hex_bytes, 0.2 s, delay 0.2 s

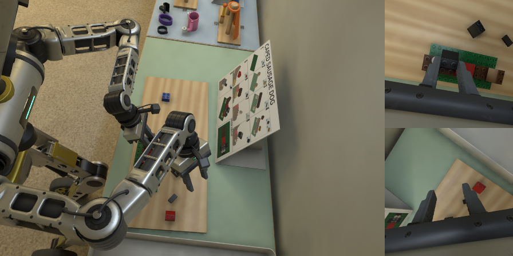R 97 772 349, 30 90 -32, -72 0 -70, 48. L -55 843 521, 43 90 -2, -6 0 -100, 30. Base. Camera 947, 9 82 57, 99 -11 0

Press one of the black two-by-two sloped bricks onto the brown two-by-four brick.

8008008008008008008FA8008018008138087EB9D5800800800
